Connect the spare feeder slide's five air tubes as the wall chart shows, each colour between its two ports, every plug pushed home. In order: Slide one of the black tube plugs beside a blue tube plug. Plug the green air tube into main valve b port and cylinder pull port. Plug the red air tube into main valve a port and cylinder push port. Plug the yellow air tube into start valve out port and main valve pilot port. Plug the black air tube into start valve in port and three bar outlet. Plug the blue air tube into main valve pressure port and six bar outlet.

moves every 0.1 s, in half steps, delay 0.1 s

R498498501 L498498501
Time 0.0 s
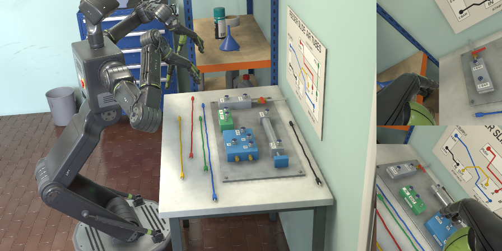C527 R480678683499600500592501538096t515488623i521606624m504606625r487607622l472604602e449679617 L489678772500600501407501462096t515512623i521394624m504394625r487393622l472396602e438644834

R498492501 L498492501
R496478502e500482500 L496480502e500482500
R496462502e500466500 L496462502e500464500
R499450503e500454500 L499450503e499454498
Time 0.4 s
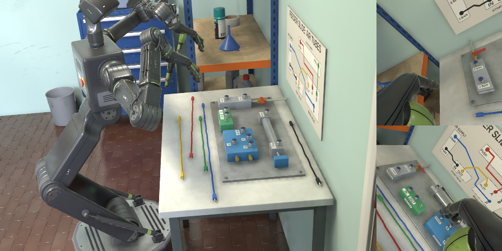C527 R480675683499600500592501538096t515488623i521606624m504606625r487607622l472604602e450678617 L488675772500600501407500462096t515512623i521394624m504394625r487393622l472396602e438642834

R499450503e500454500 L499452503e501456497
R496452502e500456500 L498452501e501456497
R496456502e500462500 L496456502e501458497
R498468501e500472500 L496466502e502464499
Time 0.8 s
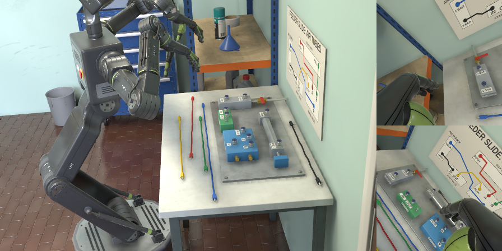C527 R480665683499600500592501538096t515488623i521606624m504606625r487607622l472604602e450667617 L489664772500600501407501462096t515512623i521394624m504394625r487393622l472396602e438633834

R498482501e498488501 Le503478501
hold
hold
hold
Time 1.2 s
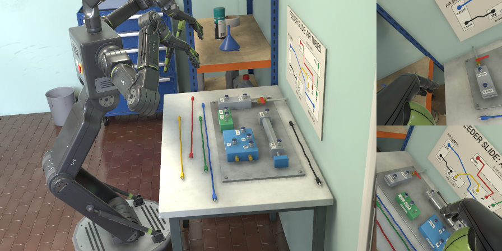C527 R480662683499600500592501538096t515488623i521606624m504606625r487607622l472604602e449663617 L489662772500600501407501462096t515512623i521394624m504394625r487393622l472396602e438628834

hold
hold
Li499500500m500505500r500501500
Li497500500m500529496r500518501l500505503
R496498502 Li496500500m501553477r501547490l503533506
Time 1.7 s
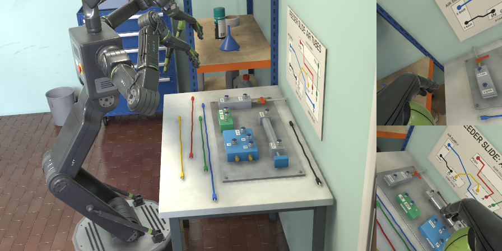C527 R480662683499600500592501538096t515488623i521606624m504606625r487607622l472604602e449663617 L489662772500600501407501462096t515512623i521394624m504395625r487393622l472396602e438628834

Li495500500m502551460r502562461l507560489
Lm502529457r502542450l507555459
Lm501509473r501515459l502527455
Lm500501490l501504471
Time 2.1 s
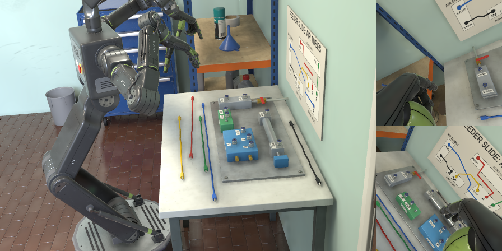C527 R480662683499600500592501538096t515488623i521606624m504606625r487607622l472604602e449663617 L489662772500600501407501462072t515512623i515395624m506455586r489459585l478457589e438628834

Lm500500497l500499493
Ll501500498
Ll501500498
Ri499500500m500490500r500497501
Ri497500500m500466493r500476499l501488505
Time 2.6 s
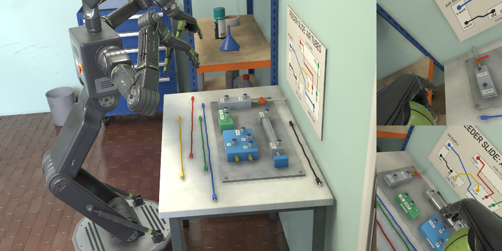C527 R480662683499600500592501538096t515488623i521606624m504606625r487607622l472604602e449663617 L489662772500600501407501462072t515512623i515395624m506456575r490460567l479461561e438628834

Ri495500500m501446471r501442481l505457504
Ri495500500m502453457r502442455l507438480
Rm501475463r503465451l505452456
Rm501493482l502481459
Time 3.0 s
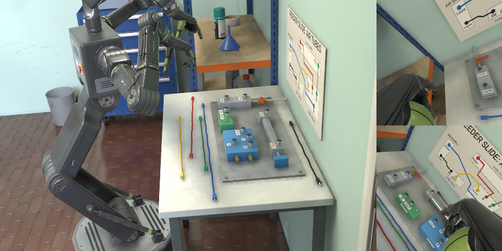C527 R480662683499600500592501538075t515488623i516605624m505551597r489549600l476558604e449663617 L489662772500600501407501462072t515512623i515395624m506456575r490460567l479461560e438628834

Rm501498493l500499478
Rm500500495r500500495l501501493
Rm500500496r500501496l501501496
Rl501500498 B503495494
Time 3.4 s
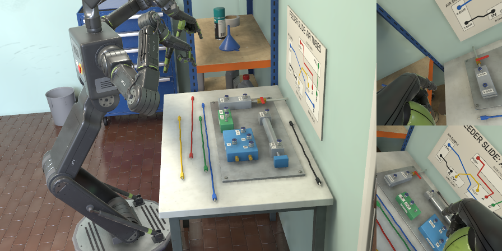C527 R480662683499600500592501538072t515488623i515605624m506543577r490539569l479538562e449663617 L489661772500600501407501462072t515512623i515395624m506456575r490460567l479461560e438628834

Rl500500499 B510483481
B517469465
L510500489 B522460455
B523458453
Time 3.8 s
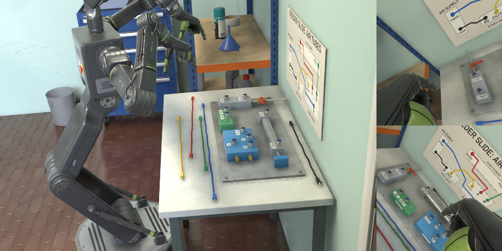C527 R481661675500600499594500533072t515488623i515605624m506543575r490540566l479539560e449663609 L495661764501600500405501467072t515512623i515395624m506456575r490460567l479461560e449628826

B520464460
B513475472
hold
hold
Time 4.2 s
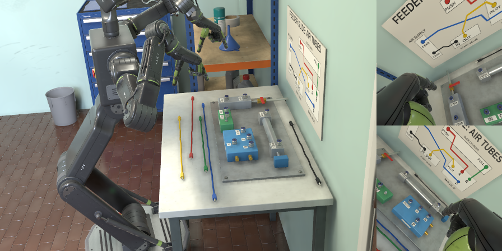C527 R490663649498600501598501521072t515488623i515605624m506543575r490540566l479539560e447663591 L514662735500600502402500479072t515512623i515395624m506456575r490460567l479461560e473627807

hold
hold
hold
hold
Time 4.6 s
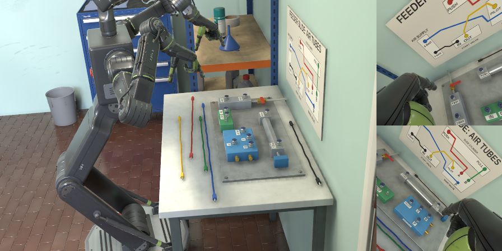C527 R486661652500600499598500521072t515488623i515605624m506543575r490540566l479539560e446662591 L511661739501600500402501479072t515512623i515395624m506456575r490460567l479461560e472628807

hold
hold
hold
hold
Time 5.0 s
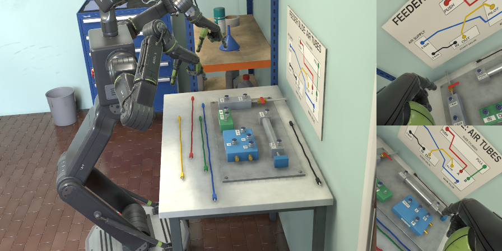C527 R488662650499600501598501521072t515488623i515605624m506543575r490540566l479539560e446663591 L512661736500600501402500479072t515512623i515395624m506456575r490460567l479461560e473628807

hold
hold
R502502499
R506504499
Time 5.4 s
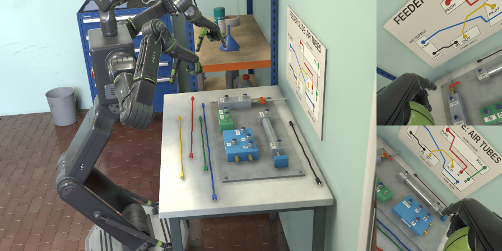C527 R488662650499600500598501521072t515488623i515605624m506543575r490540566l479539560e446663591 L512661737500600501402501479072t515512623i515395624m506456575r490460567l479461560e473628807

R513506501503500501500
R520510500e506520504
R526516500504502498500e513528510
R532520499504502498500e513532510
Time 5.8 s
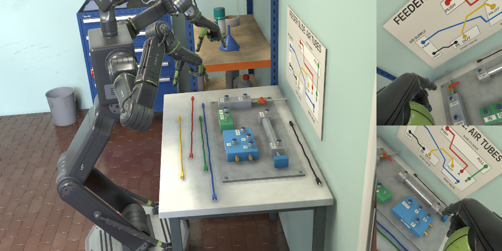C527 R491664650498600502598501521072t515488623i515605624m506543575r490540566l479539560e447665591 L512661737500600501402501479072t515512623i515395624m506456575r490460567l479461560e473628807

R536524502e515534509
R539528505502498499500e516534512
R543532509500496500500e522538515
R545538513499496498500e524536520
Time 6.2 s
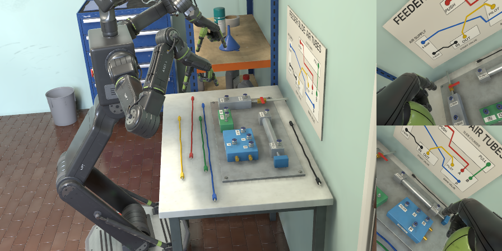C527 R499669650499600504598501521072t515488623i515605624m506543575r490540566l479539560e450672593 L512661737500600501402501479072t515512623i515395624m506456575r490460567l479461560e473628807

R546540519497494499500e529540522
R546540526497492497500e533538525
R546540530494492496500e533534525
R543542534492490497500e534530529
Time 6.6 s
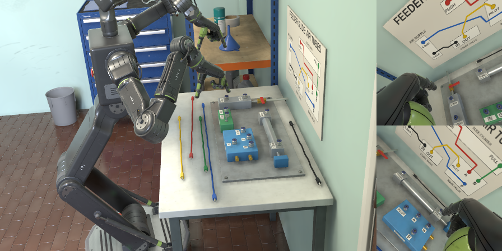C527 R510678654499600502597501526072t515488623i515605624m506543575r490540566l479539560e456679598 L512661737500600501402501479072t515512623i515395624m506456575r490460567l479461560e473628807

R541538539491488495500e534528529
R537534540489488496500e537524530
R533532540489488496500
R528528540489488494500
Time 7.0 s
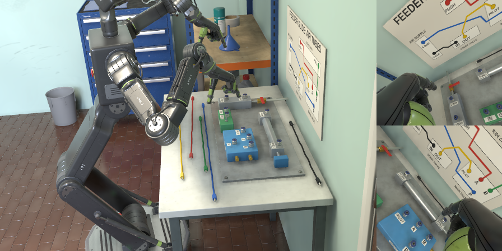C527 R520687661501600495594501534072t515488623i515605624m506543575r490540566l479539560e464685604 L512661737500600501402501479072t515512623i515395624m506456575r490460567l479461560e473627807

R523522538491488493500
R519518533491490493500
R514514527491492495500e516502512
R509508520494494496500
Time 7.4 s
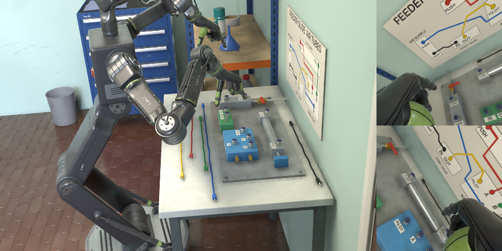C527 R526693668505599487591500542072t515488623i515605624m506543575r490540566l479539560e471688609 L512661737500600501402501479072t515512623i515395624m506456575r490460567l479461560e473627807

R503504512497496497500
R499500507
R497498503
hold
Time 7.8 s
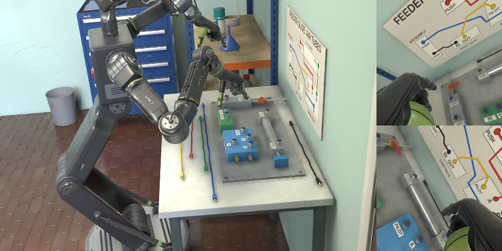C527 R527695671508598484589500545072t515488623i515605624m506543575r490540566l479539560e473688611 L512661737500600501402501479072t515512623i515395624m506456575r490460567l479461560e473627807

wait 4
R496496502
hold
R496496502
hold
hold
hold
R498498501t500501501i500498501 L495500504t500499501i500502501
R507500491498502496500t500512502i500483502 L487508521502502499500t500488501i500517499
R516504478498504495500t500512501 L479516542503506501500
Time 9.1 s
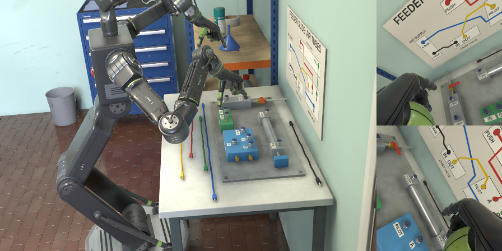C527 R527695671508599485589500545072t515488623i515605624m506543575r490540566l479539560e473688611 L512661737500600501402501479071t515512623i515395624m506456575r490460567l479461560e473627807

R525508463497508493500t500513501i500488500 L467528569504508500500t500487501i500513494
R534510453497512488500i500491499 L458536588507510501500i501513484
R542512442496514486500i500489500 L452542600507512501500t500496497i501511485
R550516435495514485500t500503498i500488500 L448544606507512501500t500494492i501509490
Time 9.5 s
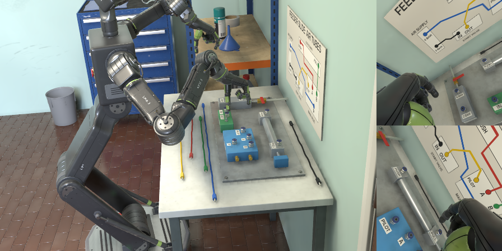C527 R533697663512598482592496540046t515504626i515586625m506543575r490540566l479539560e468687607 L506668751500600504401501485045t515497625i515418617m506456575r490460567l479461560e467633820

R552518429495514485500t500507499i500488500 L448544606509512500500t500489484i501509498e410538594
R550518430495516485500t500510500i500488500 L448544606510514502500t500490484i501510500e396538587
R547518434494514485500t500511500i500495500 L450544605510514502500t501490490i501505500e384540579
R543514440494512485500t500511500i500494500 L452544604510512502500t501491496i500503500
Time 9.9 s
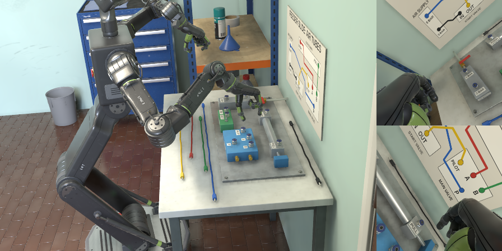C527 R545701648520595478595487530032t515511624i515570626m506543574r490540566l479539560e461686602 L496677774501599510400501494026t516485610i517431608m506456575r490460567l479461560e448642841

R539512448496512486500t500510500 L456540594507510501500t501489499
R532510458498510490500t500511500 L461534580505508502500t500497499i501506498m500500499r501500499l500499499
R524510465497508493500t500504499i501493498r500500499 L470526561504508500500t500501500i500501500m500501500
R519506474497506493500t501516495i503482494m500500497r500500497l500501498 L478518545504506500500t501499500
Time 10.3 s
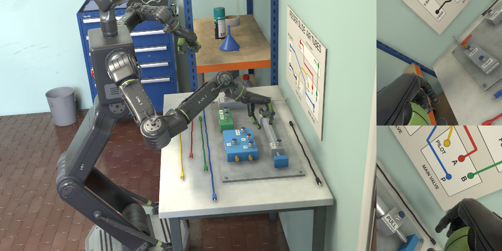C527 R554704636526593473595480522016t515524625i515565626m506543574r490540566l479539560e458686601 L487687795501599516400500503014t517474606i518435607m506456574r490460566l479461560e422650853

R510504487t500504499i500497499m500500499r500500499l500501500 L486508523t501497500l500500501
R502500495t501512497i501493498m500500498r500500499l500500499 Lt501496500i500501500
Rt499495502i498511503m500500502r500500502l500499501 Lt500492497i501508496m500499498r500500499l500500499
Rt499495502 Lt500499500i500499500m500499500r499500500l501500500
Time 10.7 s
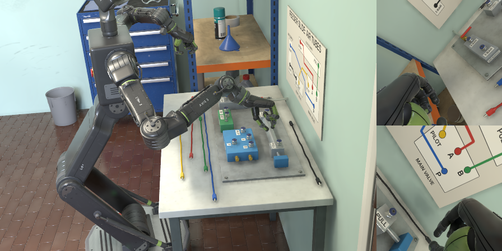C527 R557705632528591471595477520000t516534622i517555623m506543573r490540565l479540559e458687602 L484689801501598517400500505012t517473606i517435608m506457574r491460566l479461560e412652854

Rr500500501 L498498501
Li499496502m500500501r500500501l500500501
hold
L496498502
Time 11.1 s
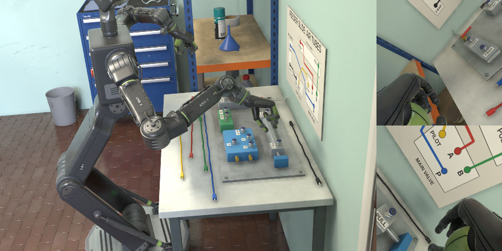C527 R557705632528591471595477520010t515529624i515564625m506544575r490540566l478539559e458687602 L484689801501598517400500505011t517472606i517435608m506456574r490460566l479461560e413652854

hold
hold
hold
B501499495
B504497481
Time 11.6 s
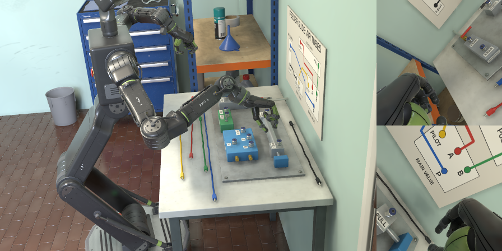C527 R557705632528591471595477520010t515529624i515564625m506544575r490540566l478539559e458687602 L484689801501598517400500505011t517472606i517435608m506456574r490460566l479461560e412652854

B506495463
B508493450
B509493447
B508494455
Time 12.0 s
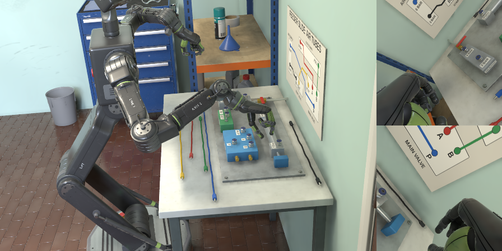C527 R550705617525591468597477511010t515529624i515564625m506544575r490540566l478539559e449687596 L494689792503598517401500515011t517472606i517435608m506456574r490460566l479461560e428652852

B505496472
hold
hold
hold
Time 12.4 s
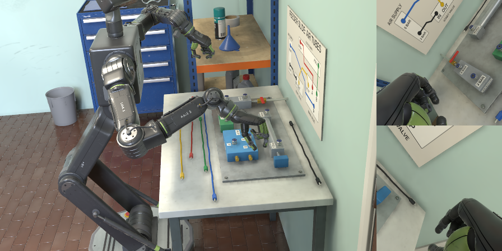C527 R543706602522591466597477502010t515529624i515564625m506544575r490540566l478539559e440687591 L504689781504598517403500524011t517472606i517435608m506456574r490460566l479461560e443652848

hold
hold
hold
hold
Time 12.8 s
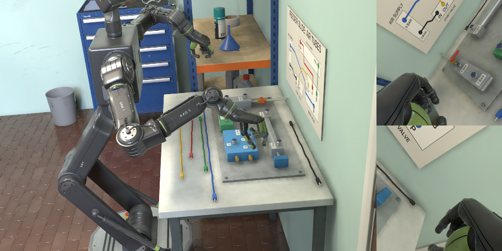C527 R543705603522591466597477502010t515529624i515564625m506544575r490540566l478539559e440687591 L503689782504598517403500524011t517472606i517435608m506456574r490460566l479461560e442652848

hold
hold
R516506502
R540516502
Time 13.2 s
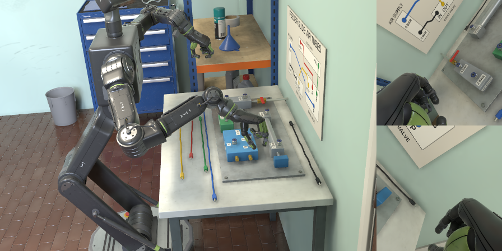C527 R543705603522591466597477502010t515529624i515564625m506544575r490540566l478539559e440687591 L503689782504598517403500524011t517472606i517435608m506456574r490460566l479461560e442652848

R566528502
R584536503
R596542506500500500500
R603546505
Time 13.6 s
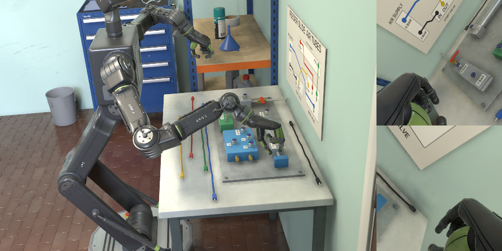C527 R559712603522591466597477502010t515529624i515564625m506544575r490540566l478539559e452693598 L503689782504598517403500524011t517472606i517435608m506456574r490460566l479461560e442652848

R603550505502500499500
R594552505
R579554505
R561554504
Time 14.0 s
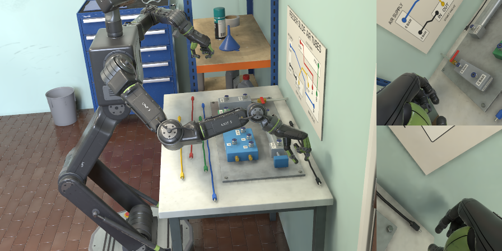C527 R581723604521592467598478502010t515529624i515564625m506544575r490540566l478539559e470695612 L503689782504598517403500524011t517472606i517435608m506456574r490460566l479461560e442652848

R543546503
R529534502
R515518500
hold
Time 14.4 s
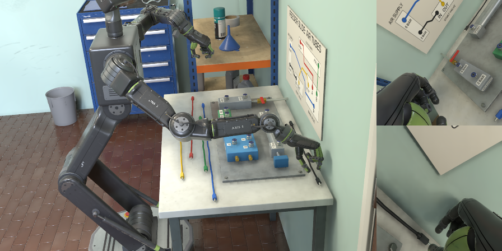C527 R590733604522592467597478502010t515529624i515564625m506544575r490540566l478539559e480694622 L503689782504598517403500524011t517472606i517435608m506456574r490460566l479461560e442652848

hold
hold
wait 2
R497498499
hold
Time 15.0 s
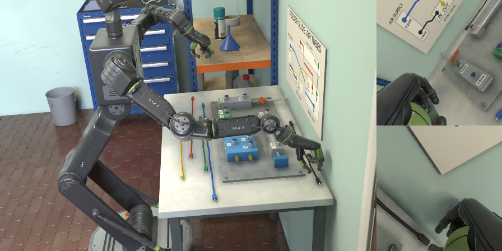C527 R591733604522591466597477502010t515529624i515564625m506544575r490540566l478539559e480694622 L503689782504598517403500524011t517472606i517435608m506456574r490460566l479461560e442652848

R499498498
hold
hold
hold
R503510503
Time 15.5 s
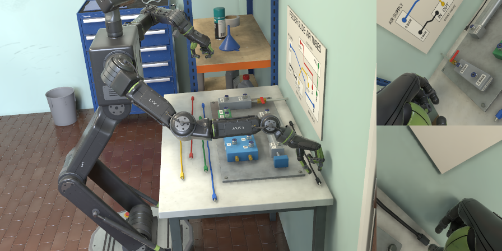C527 R591733604522591466597477502010t515529624i515564625m506544575r490540566l478539559e481693623 L503689782504598517403500524011t517472606i517435608m506456574r490460566l479461560e442652848

R511522506499498498500
R512526508
R509522505501498497500
R503516503
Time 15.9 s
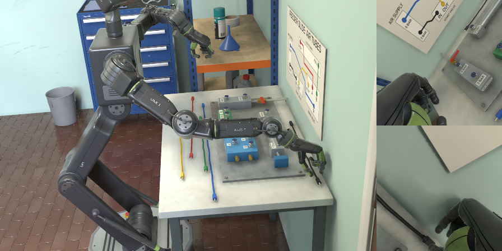C527 R593737605523591466597476503010t515529624i515564625m506544575r490540566l478539559e483693626 L503689782504598517403500524011t517472606i517435608m506456574r490460566l479461560e442652848

R498514501
R498514501
R498514501
hold
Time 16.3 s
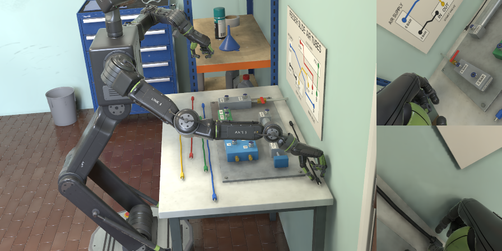C527 R594741605524591467597475503010t514529624i515564625m506544575r490540566l478539559e484693627 L503689782504598517403500524011t517472606i517435608m506456574r490460566l479461560e442652848

hold
Rt502499501
Rt503499501
Rt502505500i500497500
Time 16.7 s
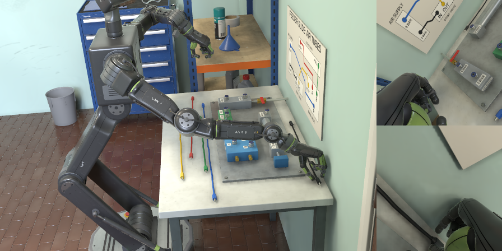C527 R594741605524591467597475503010t513529624i515564625m506544575r490540566l478539559e484693628 L503689782504598517403500524011t517472606i517435608m506456574r490460566l479461560e442652848

R497508497
Rt502505500i500496500
Rt502504500i500496500
Rt502503500i500496500
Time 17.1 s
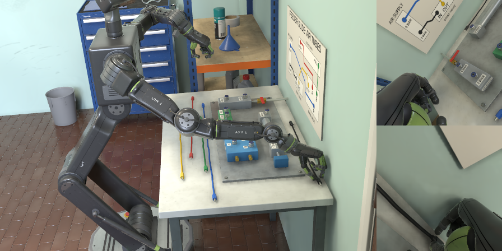C527 R594741605524591467597475503003t513534624i516560625m506543575r490540566l478539559e484693628 L503689782504598517403500524011t517472606i517435608m506456574r490460566l479461560e442652848

Rt502504500i501496500
Rt502500500i500499500
Rt503504499i501496499m500500498r500500499l501501499
Rt503506498i501494498m500500497r500500497l501500497
Rt503507498i501493498m500500497l501500497
Rm500500497r500500497
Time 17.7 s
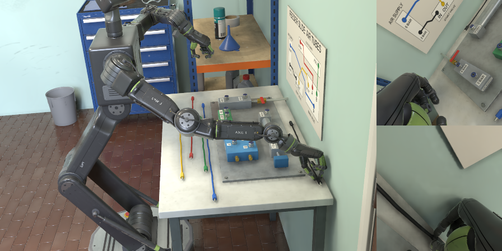C527 R594741605524591467597475504000t513537624i516557625m506544572r490540564l479539557e484693628 L503689782504598517403500524011t517472606i517435608m506456574r490460566l479461560e442652848

Rm500500497r500500497l500500498
Rm500500497r500500497l500500498
Rm500500497r500500497l500501498
hold
Rt502506499m500500497r500501498l500501498
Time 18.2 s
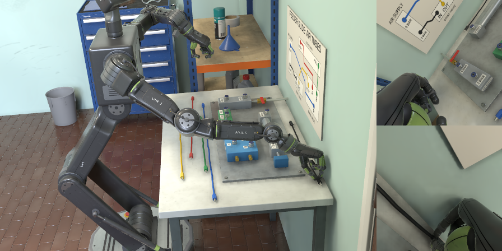C527 R594741605525591467597475504000t514537624i516556625m506544567r490540560l479540554e484693628 L503689782504598517403500524011t517472606i517435608m506456574r490460566l479461560e442652848

hold
R491502493500506504500
R483502486500514509500m500501499r499501499l500501499
R475502478502520514500
R470500472504526518500
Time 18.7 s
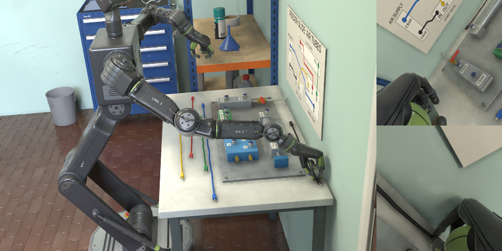C527 R593741604521592466597478499000t515539624i516557625m506544565r490541558l478541552e484693628 L503689782504598517403500524011t517472606i517435608m506456574r490460566l479461560e442652848

R465500470502530519500
R461502471502532519500
R457502475503534516500
R451502482501536513500
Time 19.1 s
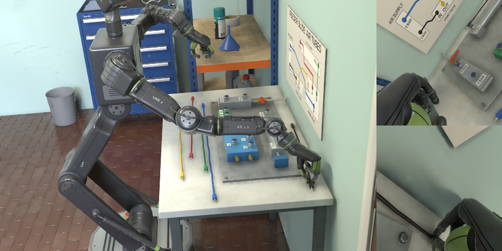C527 R586741599502594465597490479000t515539624i516556625m506545565r490541558l478541552e486691628 L503689782504598517403500524011t517472606i517435608m506456574r490460566l479461560e442652848

R446502486500536509500
R441502491501536506500
R439500494502538504500
R437500495501538502500
